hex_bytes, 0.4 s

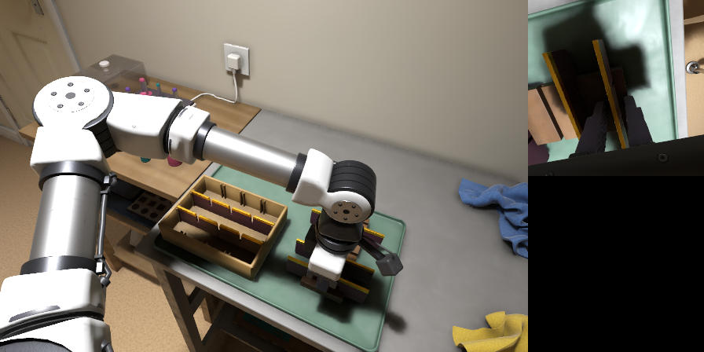R 116 535 290, 0 100 0, -45 0 -90, 22. Camera 575, 1 70 72, 100 -1 0

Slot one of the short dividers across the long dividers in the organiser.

80080281A800800800FFF
